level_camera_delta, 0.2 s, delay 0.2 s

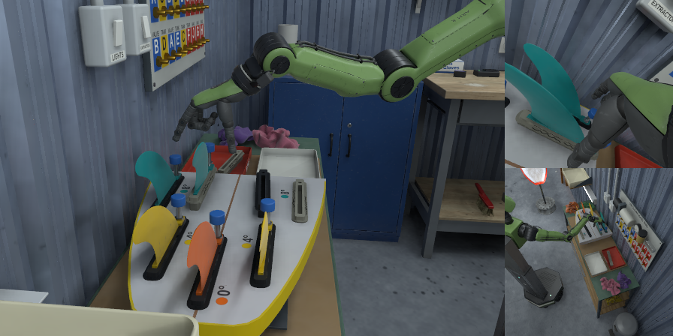R -94 282 865, -17 99 -1, -98 -16 12, 72, tips 15 -12 123, 15 106 123, 6 43 74, -10 40 66. Base. Camera 485, 0 36 93, 100 -1 0

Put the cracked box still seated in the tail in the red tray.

R544487502503503496470t500518498i500473485m501499501r500500500 B500500500
